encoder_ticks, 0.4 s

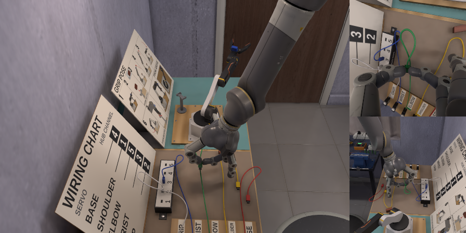R joints -14 36 9 124 53 -8 117, 564 197 88, 38 14 -91, -76 -51 -40, 4, tips 0 -16 159, 30 100 174, 0 11 161, -30 100 174. Torso joints 873. Camera 321 830 888, 34 -66 -66, -91 -42 -5
1892,2459,2150,3464,2655,1957,3377,4,0,-16,159,30,100,174,0,11,161,-30,100,174,873

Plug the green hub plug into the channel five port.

1898,2466,2181,3489,2553,1801,3403,0,0,0,148,30,97,175,0,-14,144,-30,97,175,873
